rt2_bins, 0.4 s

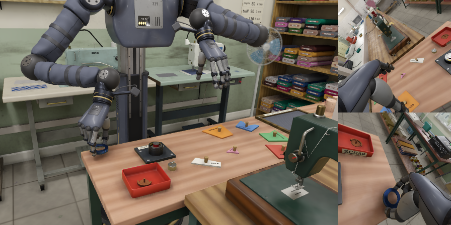R 448 -298 24, 1 -1 -100, 74 -68 1, 32, tips 15 14 124, 15 77 125, 6 44 65, -10 41 58, -22 41 52. L 465 76 213, 0 0 -100, -100 0 0, 96, tips 15 12 123, 21 -106 124, 4 -106 125, -13 -107 122, -28 -104 102. Camera 1187 -439 434, -83 43 -36, 44 90 4

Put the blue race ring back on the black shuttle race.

0 136 145 144 129 130 164 210 128 128 128 128 128 128 128 128 128 128 128 128 128 128 128 128 128 128 128 128 128 0 128 128 128 128 128 128 128 128 128 128 128 128 128 128 128
